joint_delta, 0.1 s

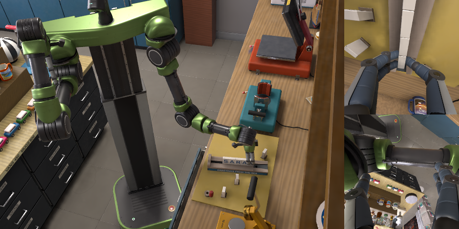R joints 8 91 122 5 107 -5, 229 -251 1618, 0 0 -100, 100 0 0, 126, tips 0 -75 146, 12 74 147, -12 74 147. L joints 38 11 92 -35 -110 -69, 411 549 944, 17 9 -98, -91 41 -12, 9, tips 0 14 144, 12 -11 147, -12 -12 146. Torso joints 749. Base. Camera 1437 -13 2437, -70 12 -70, 26 96 -8

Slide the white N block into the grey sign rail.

R501500500501500499500 L497478571493497499503t500502500i500497500m500497500 B500500500
